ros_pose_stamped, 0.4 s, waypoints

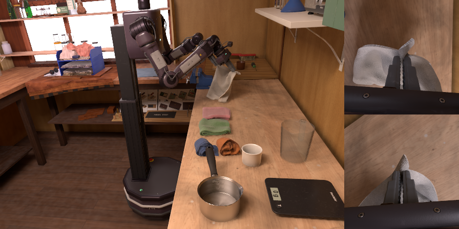R 569 -48 1093, 59 0 -81, -36 -90 -26, 4. L 475 130 1089, 57 0 -82, 78 -30 55, 4. Base. Camera 406 -1594 1514, -13 90 -42, 99 11 -7
right_pose: {position: {x: 0.5690, y: -0.0484, z: 1.0933}, orientation: {x: -0.926, y: 0.216, z: -0.301, w: 0.070}}
right_gripper: {position: 0.0038}
left_pose: {position: {x: 0.4751, y: 0.1304, z: 1.0887}, orientation: {x: 0.769, y: 0.564, z: 0.241, w: 0.179}}
left_gripper: {position: 0.0039}
base: {forward: 0.0000, left: 0.0000, turn_left: 0.000}

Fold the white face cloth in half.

right_pose: {position: {x: 0.5617, y: -0.0638, z: 1.1201}, orientation: {x: -0.894, y: 0.285, z: -0.329, w: 0.108}}
right_gripper: {position: 0.0000}
left_pose: {position: {x: 0.4965, y: 0.1276, z: 1.1149}, orientation: {x: 0.800, y: 0.496, z: 0.286, w: 0.178}}
left_gripper: {position: 0.0000}
